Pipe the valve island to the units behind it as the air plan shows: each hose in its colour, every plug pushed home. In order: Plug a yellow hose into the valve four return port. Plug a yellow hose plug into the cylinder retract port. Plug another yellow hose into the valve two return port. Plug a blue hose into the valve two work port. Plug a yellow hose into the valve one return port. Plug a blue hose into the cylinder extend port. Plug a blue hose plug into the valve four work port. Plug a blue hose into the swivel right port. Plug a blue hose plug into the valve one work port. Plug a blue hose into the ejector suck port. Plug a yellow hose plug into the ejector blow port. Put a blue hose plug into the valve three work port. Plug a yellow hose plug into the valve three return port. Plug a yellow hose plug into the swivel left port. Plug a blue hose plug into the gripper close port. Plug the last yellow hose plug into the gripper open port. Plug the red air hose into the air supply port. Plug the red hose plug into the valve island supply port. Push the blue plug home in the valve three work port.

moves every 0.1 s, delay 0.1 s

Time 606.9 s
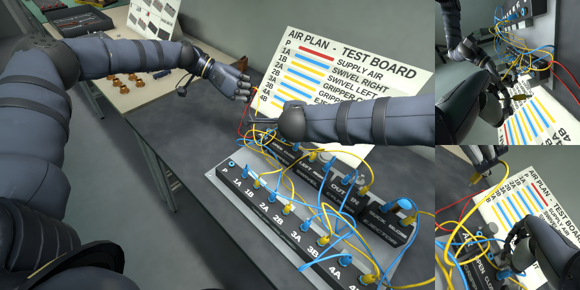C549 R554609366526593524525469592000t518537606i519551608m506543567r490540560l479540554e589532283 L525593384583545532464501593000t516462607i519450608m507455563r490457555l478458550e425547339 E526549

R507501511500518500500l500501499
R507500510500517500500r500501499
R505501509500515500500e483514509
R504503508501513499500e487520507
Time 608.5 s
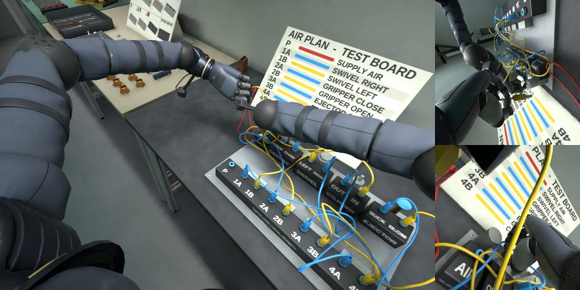C549 R558618373534593512559469575000t517537606i519552608m506544566r490542558l478541553e579557290 L525594384583545532464501593000t516462607i519450608m507455563r490457555l478458550e425547339 E526549

Rt500496500i499508499m500499505r500500504l500499503
Rt500494501i499510499m500501504r500499503l500499503
Rt500494501i499509500m500501504
Ri499504500m500500502r500500502l500500502
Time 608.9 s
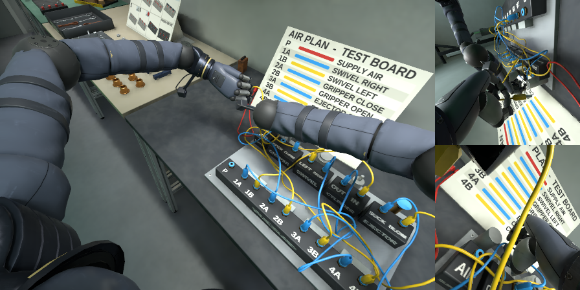C549 R558618373534593512559469575004t517533606i518560607m506544571r490541562l479540556e579557290 L525593384583545532464501593000t516462607i519450608m507455563r490457555l478458550e425547339 E526549

Rm500500502r500500502l500500502
hold
Rm500500502r500500502l500500502
hold
R500497500r500499501
R500491500e503502499
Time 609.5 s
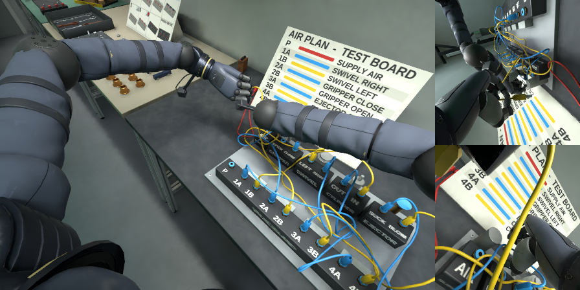C549 R558618373534593512559469575007t517531607i518563607m507544574r490541565l478539559e579557290 L525593384583545532464501593000t516462607i519450608m507455563r490457555l478458550e425547339 E526549

R501482499e509504496
R502474497499500502500e510498497
R506467492498501504500t500501500e514487496
R510462484497503509500e524480491
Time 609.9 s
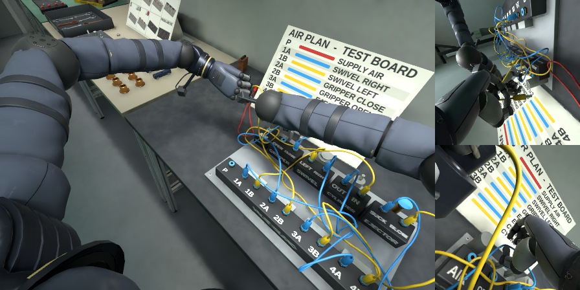C549 R559610372533594512559470575008t517531607i518563607m507544574r490540566l478539560e582556288 L525593384583545532464501593000t516462607i519450608m507455563r490457555l478458550e425546339 E526549

R516460476495505514500
R521460468494506519500
R525464461493508522500
R528472457493510525500e546494466
